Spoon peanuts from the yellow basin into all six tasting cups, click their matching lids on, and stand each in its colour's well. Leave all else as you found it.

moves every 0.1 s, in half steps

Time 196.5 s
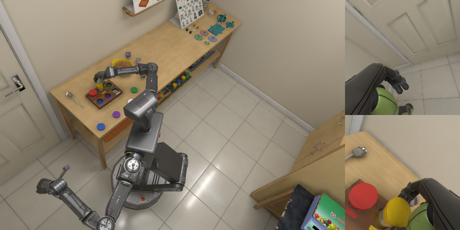C556 R420862537500600500417500556050t513514624i524579625m505577625r490543556l478542551e514814546 L387845335500600500596500473026t515474625i524433626m506433626r490460566l479461560e471811283

hold
R504514501502500502500
R506528503503500506500
R506530503
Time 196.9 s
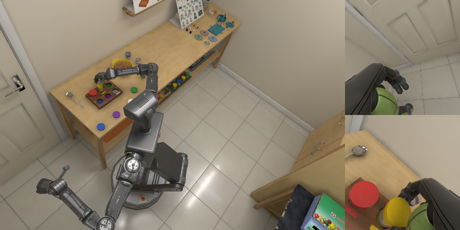C556 R420865538498600502417497556050t513514624i524579625m505577625r490543556l478542551e516815546 L387845335500600500596500473026t515474625i524433626m506433626r490460566l479461560e471811283

R504526501
R500526500
R500524500
R500514500
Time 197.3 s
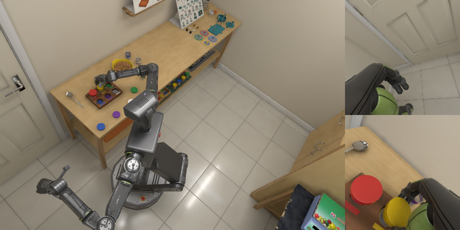C556 R420871538497600502417497556050t513514624i524579625m505577625r490543556l478542551e516816546 L387845335500600500596500473026t515474625i524433626m506433626r490460566l479461560e471811284

hold
R502500500
hold
Rt502526495i498487498m500488497
Rt501509499i499496500m500496499
R502498500t500499500i500501500m500501500
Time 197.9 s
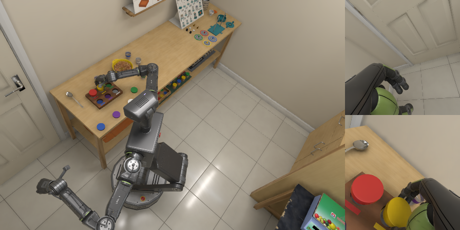C556 R420871538497600502417497556051t513513624i524580626m505578625r490543556l478542551e516816546 L387845335500600500596500473026t515474625i524433626m506433626r490460566l479461560e471811283

Rt500497500i500503500m500503500
Rt500495500i500505500m500505500
Rt501488500i500513500m500513500r500498504l500498504
Rt501490500i500510500m501511500r500499504l500499503
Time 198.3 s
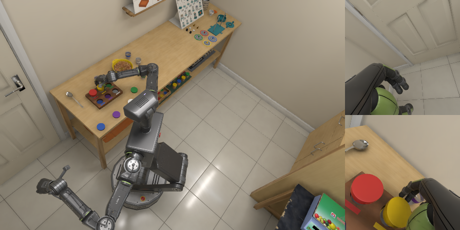C556 R420871538497600502417497556070t514504624i524590626m505588625r490542558l478541553e516816546 L387845335500600500596500473026t515474625i524433626m506433626r490460566l479461560e471811283

Rt501495500i500504500m501506500r500498507l501498506
Rt501500500
Rr500500504l500500503
R500496500r500500502l500500502
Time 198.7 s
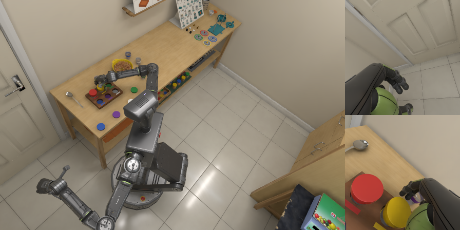C556 R420871538497600502417497556074t515502624i524591626m506591625r490541563l478539557e516816546 L387845335500600500596500473026t515474625i524433626m506433626r490460566l479461560e471811284

R500482500t500501500r500500502l500500502
R500466500
R502460498r500500501
R502464498
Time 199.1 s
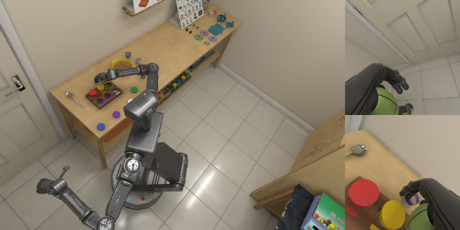C556 R420865538497600502417497556073t515503624i524591626m506591625r490541565l478539559e516815546 L387845335500600500596500473026t515474625i524433626m506433626r490460566l479461560e471811283

R500478498
R500492500
hold
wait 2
B500499500
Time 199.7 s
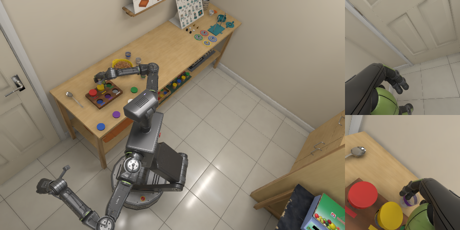C556 R420863538497600502417497556073t515503624i524591626m506591625r490541565l478539559e516815546 L387845335500600500596500473026t515474625i524433626m506433626r490460566l479461560e471811283

B497494497
B492484493
B487471487
B482460483
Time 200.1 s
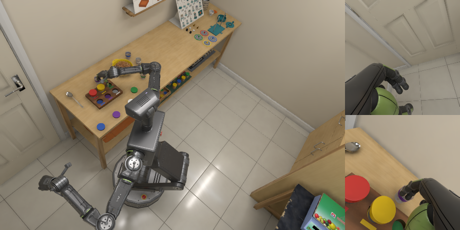C556 R424863542498600502418497557073t515503624i524591626m506591625r490541565l478539559e523815552 L388846340500600500596500472026t515474625i524433626m506433626r490460566l479461560e472811290

B478452479
B474447476
B473444475
B473443475
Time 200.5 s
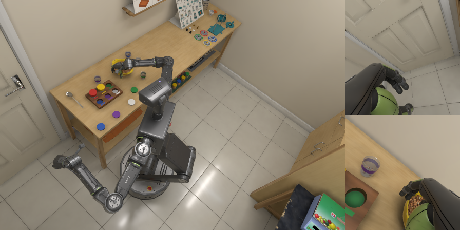C556 R451864572497600502423497564073t515503624i524591626m506591625r490541565l478539559e548815571 L400845373500600500594500465026t515474625i524433626m506433626r490460566l479461560e479811313

B474445476
B476450477
B480457481
R499496496 B484467485
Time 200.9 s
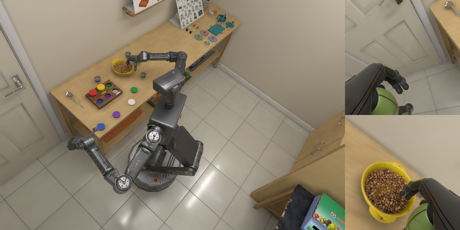C556 R477864596497600502427497569073t515503624i524591626m506591625r490541565l478539559e573815588 L412845401500600499591500459026t515474625i524433626m506433626r490460566l479461560e486811336

B489478490
B495489495
hold
hold
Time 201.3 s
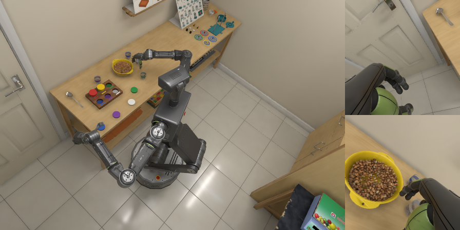C556 R485863601497600502429497570073t515503624i524591626m506591625r490541565l478539559e580815593 L416845408500600500590500457026t515474625i524433626m506433626r490460566l479461560e489812342

hold
hold
hold
hold
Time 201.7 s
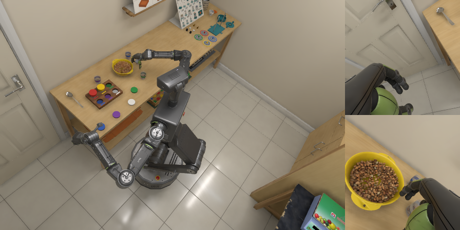C556 R484863601498600502429497570073t515503624i524591626m506591625r490541565l478539559e580815593 L415845407500600500590500457026t515474625i524433626m506433626r490460566l479461560e489811342

hold
hold
R500502470500506500500
R500508439500514500500
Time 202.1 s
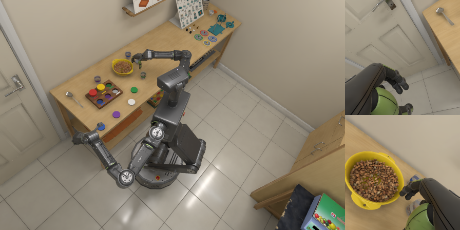C556 R484864599498600502430497571073t515503624i524591626m506591625r490541565l478539559e579815593 L416845407500600500590500457026t515474625i524433626m506433626r490460566l479461560e489811342

R497512413500520500500
R497514399498522498500
R498514393498524498500
R498516393498524498500
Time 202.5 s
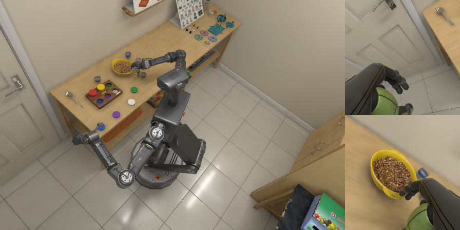C556 R484866581498600502440498580073t515503624i524591626m506591625r490541565l478539559e567817594 L416845407500600500590500457026t515474625i524433626m506433626r490460566l479461560e489811342

R498516393498524498500e394516494
R498516397498524500500e385514483
R498512411498522500500e398510480
R499510429498516498500e418500481
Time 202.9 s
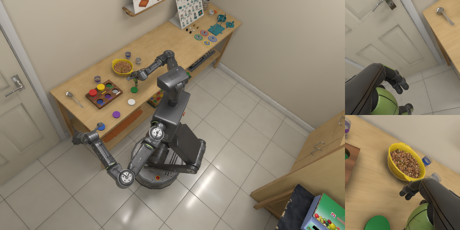C556 R483870556499600501457499590073t515503624i524591626m506591625r490541565l478539559e544820591 L415845407500600500590500457026t515474625i524433626m506433626r490460566l479461560e489811342

R501504460498510498500e451494487
hold
hold
hold
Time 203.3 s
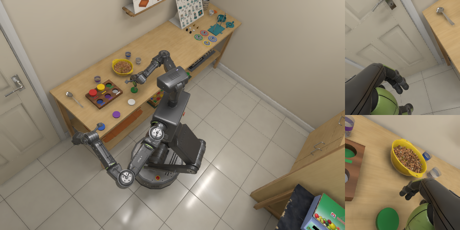C556 R483871551500600500461500592073t515503624i524591626m506591625r490541565l478539559e538820590 L415845407500600500590500457026t515474625i524433626m506433626r490460566l479461560e489811342

hold
hold
R504522499e498498500
R508544497e498500500
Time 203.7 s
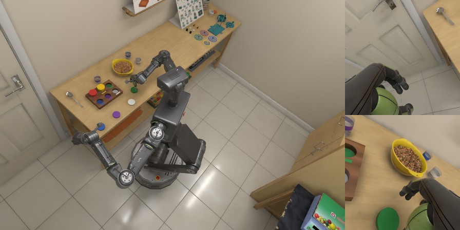C556 R483873551500600500461500592073t515503624i524591626m506591625r490541565l478539559e538819590 L415845407500600500590500457026t515474625i524433626m506433626r490460566l479461560e489812342

R510552497e500510500
R508550499
R506544501
R502532500
